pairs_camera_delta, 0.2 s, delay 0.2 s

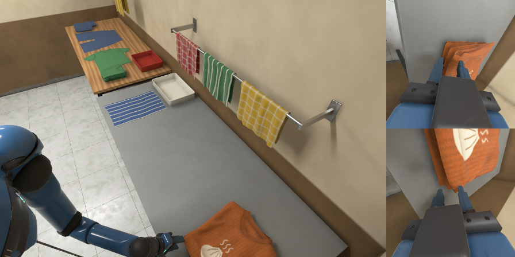R 58 640 849, 57 29 77, 63 -76 -18, 36. L -65 505 991, 57 29 77, 63 -76 -18, 36. Base. Camera 1133, -1 -72 -70

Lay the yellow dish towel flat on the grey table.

R: position x=-4 y=-20 z=-23 rotation rx=-3.8 ry=-4.2 rz=+4.7 | L: position x=-4 y=-20 z=-23 rotation rx=-3.8 ry=-4.4 rz=+4.6 | base forward=+0 left=+0 turn_left=+0.0
